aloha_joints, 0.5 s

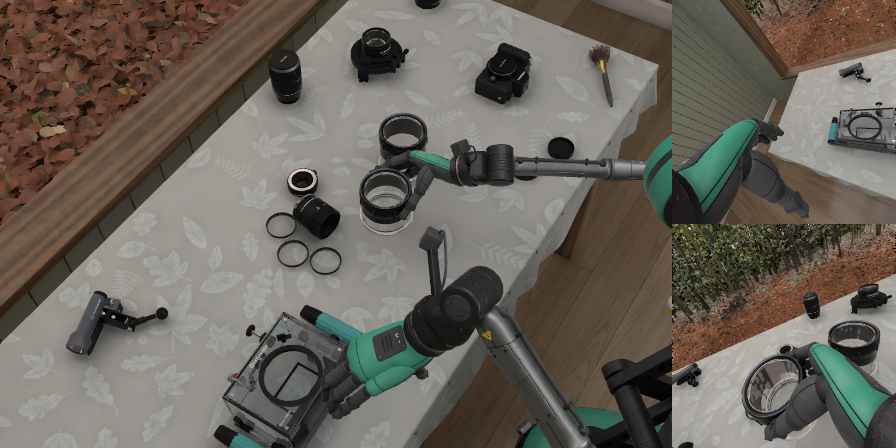R joints -24 30 28 114 13 -36 98, 451 -510 147, 81 23 -54, 26 -97 -2, 95, tips 9 -9 123, 21 104 125, 4 98 125, -12 95 122, -28 94 107. L joints 98 16 -63 80 55 -98 53, 584 15 444, 0 0 -100, -100 0 0, 96, tips 15 12 123, 21 -106 124, 4 -106 125, -13 -107 122, -28 -104 102. Torso joints 280. Camera 674 493 1446, -7 -59 -81, -98 18 -5
[1.708, 0.283, -1.098, 1.389, 0.953, -1.707, 0.924, 1.00, 0.015, 0.012, 0.123, 0.021, -0.106, 0.124, 0.004, -0.106, 0.125, -0.013, -0.107, 0.122, -0.028, -0.104, 0.102, -0.419, 0.520, 0.495, 1.987, 0.222, -0.627, 1.707, 0.99, 0.009, -0.009, 0.123, 0.021, 0.104, 0.125, 0.004, 0.098, 0.125, -0.012, 0.095, 0.122, -0.028, 0.094, 0.107, 0.280]

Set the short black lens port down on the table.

[1.707, 0.285, -1.098, 1.391, 0.953, -1.706, 0.924, 1.00, 0.015, 0.012, 0.123, 0.021, -0.106, 0.124, 0.004, -0.106, 0.125, -0.013, -0.107, 0.122, -0.028, -0.104, 0.102, -0.361, 0.436, 0.414, 1.802, 0.124, -0.451, 1.691, 0.83, 0.013, 0.036, 0.123, 0.020, 0.081, 0.129, 0.004, 0.083, 0.124, -0.012, 0.090, 0.122, -0.028, 0.094, 0.107, 0.280]
